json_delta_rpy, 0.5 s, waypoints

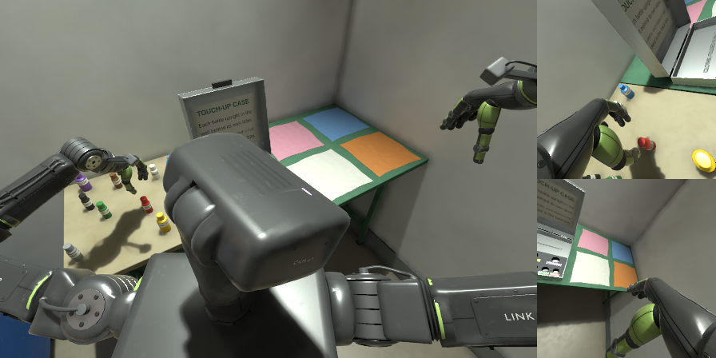R 314 -450 1198, 0 0 -100, 100 0 0, 96, tips 15 -12 123, 21 106 124, 4 106 125, -13 107 122, -28 104 102. L 456 367 937, 0 0 -100, -100 7 0, 47, tips 15 -17 124, 24 -79 125, 6 -78 125, -10 -40 66, -21 -39 59. Base. Camera -129 -58 1497, 73 1 -68, 1 -100 -1

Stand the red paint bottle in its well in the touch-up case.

{"right": {"position": {"x": 0.1, "y": 0.0, "z": 0.0}}, "left": {"position": {"x": 3.6, "y": 11.9, "z": -35.4}, "rotation": {"roll": 0.1, "pitch": -0.1, "yaw": 0.0}, "grip": 0.52, "thumb": {"thumb_x": 0.1, "thumb_y": 2.4, "thumb_z": 0.2}, "index": {"index_x": 0.0, "index_y": -0.5, "index_z": 0.2}, "middle": {"middle_x": 0.0, "middle_y": -1.8, "middle_z": 0.0}, "ring": {"ring_x": 0.0, "ring_y": -0.1, "ring_z": 0.6}, "little": {"little_x": 0.1, "little_y": 0.1, "little_z": 0.4}}}
